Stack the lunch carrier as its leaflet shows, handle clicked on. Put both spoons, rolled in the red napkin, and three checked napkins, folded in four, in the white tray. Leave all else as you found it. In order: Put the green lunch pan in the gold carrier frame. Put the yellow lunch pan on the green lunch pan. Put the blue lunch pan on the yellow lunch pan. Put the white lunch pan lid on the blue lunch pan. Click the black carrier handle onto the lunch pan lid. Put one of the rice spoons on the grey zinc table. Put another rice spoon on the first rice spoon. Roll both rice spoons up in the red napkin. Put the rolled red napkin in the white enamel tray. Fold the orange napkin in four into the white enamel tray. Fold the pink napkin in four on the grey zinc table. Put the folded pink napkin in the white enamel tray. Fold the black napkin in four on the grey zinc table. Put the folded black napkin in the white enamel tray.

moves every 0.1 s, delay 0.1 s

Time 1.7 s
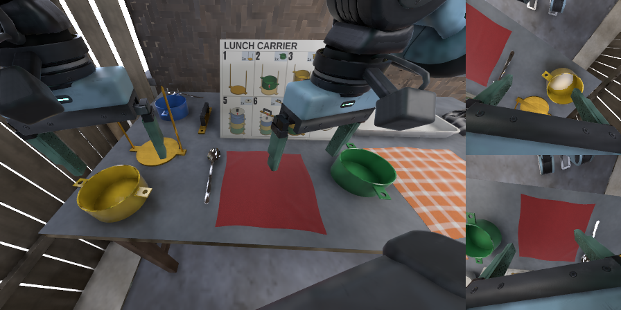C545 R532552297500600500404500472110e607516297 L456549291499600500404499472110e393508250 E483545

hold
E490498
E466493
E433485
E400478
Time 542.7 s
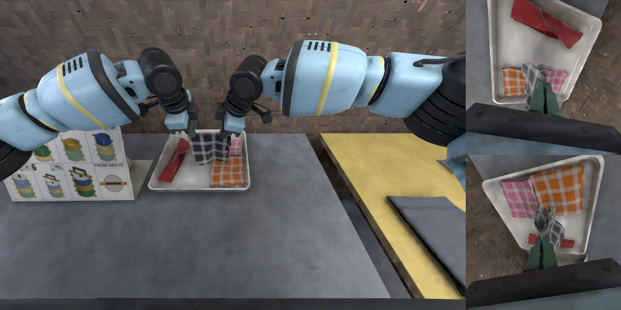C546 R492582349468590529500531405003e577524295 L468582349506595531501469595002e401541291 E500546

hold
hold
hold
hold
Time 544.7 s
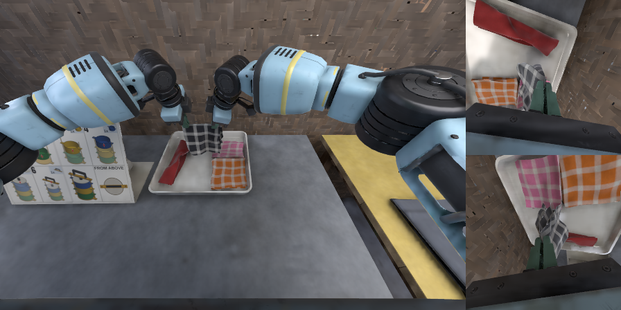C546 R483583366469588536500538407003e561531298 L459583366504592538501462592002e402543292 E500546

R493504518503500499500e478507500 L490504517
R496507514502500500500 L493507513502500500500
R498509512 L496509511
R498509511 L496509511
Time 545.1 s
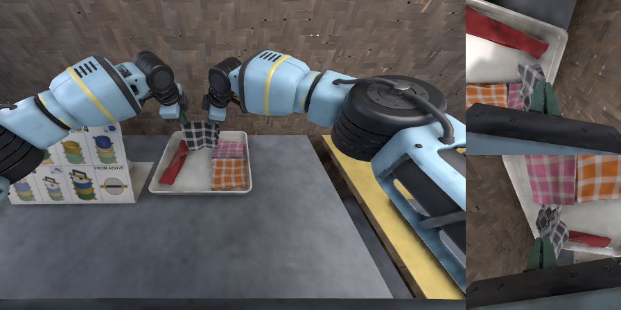C546 R480585373469587539500541409003e551535298 L455586373504591541501459591002e404545293 E500546

R497509511501500500500 L495509511
R497509511 L495509511501499501500
R497509512 L495509511
R498508511501501500500 L496508510
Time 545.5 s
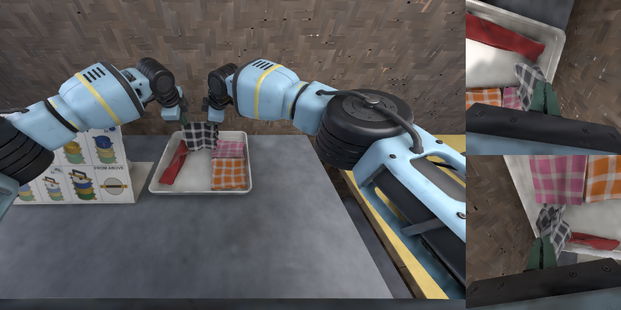C546 R478589378469586539500541409003e544539297 L454589378504591542500458591002e406546294 E500546

R499506507 L497506506501500500500
hold
hold
L499499500
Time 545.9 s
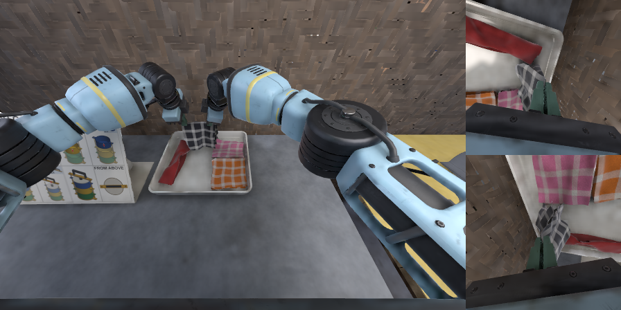C546 R477591380469586540499542409003e541541296 L453591380504590543500457590002e407547294 E500546

hold
hold
hold
hold
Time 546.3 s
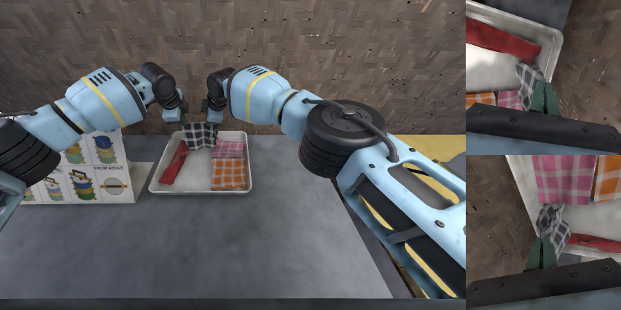C546 R477591380469586540499542409003e541541296 L453591380504590543501457590002e407547294 E500546

hold
R501503498 L499502498
R500506496501500499500 L498505496
R499507494 L497507494e492501496
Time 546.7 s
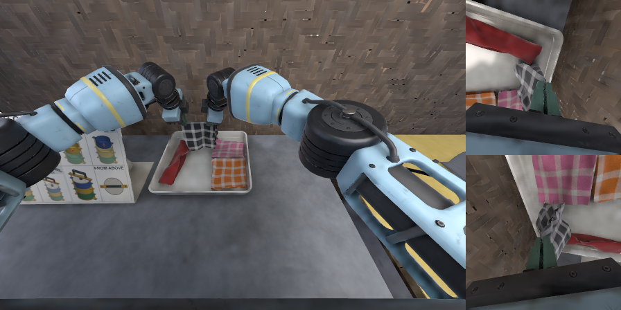C546 R477592379469586541499542409003e542541296 L453592380504590543500457590002e406548294 E500546

R499506494 L496507494501500500500e491501496
R499506494 L496506494e491501496
R499507494500500500500 L497507494
R499508494501500500500 L497507494
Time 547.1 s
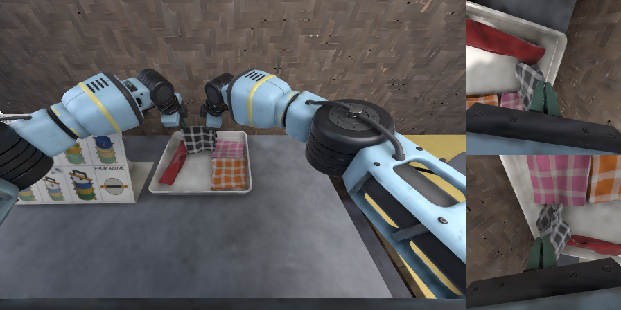C546 R476595377469586541500543410003e545541297 L452595377504590543501456590002e402549292 E500546

R499507494 L497506494501499501500
R500506492 L498506491
R501506490501500500500 L498506489501500500500
R501506488 L498506488501500500500
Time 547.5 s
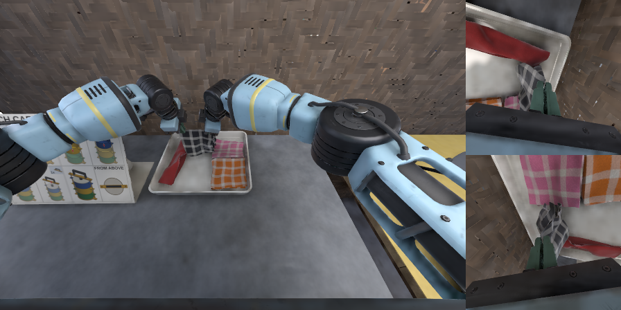C546 R475597374469585542500544410003e549541298 L451597374503590544500456590002e399550290 E500546

R501506487501500500500e511492502 L499506487
R501506488 L499507487501500500500
R501506487501500499500 L499507487502500500500
R501506487 L498506488
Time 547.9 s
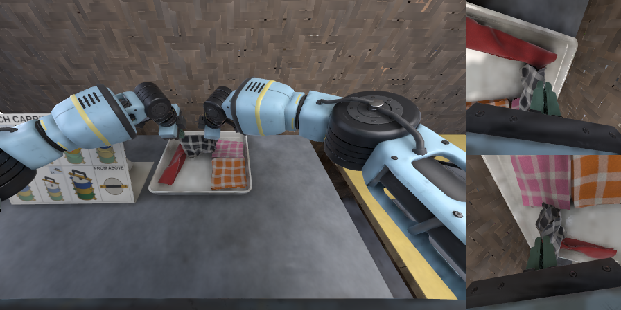C546 R475599369469584544500546411003e552539298 L451599369504589546500454589002e396551288 E500546

R502506488501501500500 L499506488
R502507488501500500500 L499507488501499501500
R501507487502500500500 L499507487502499501500
R502507487 L499507487
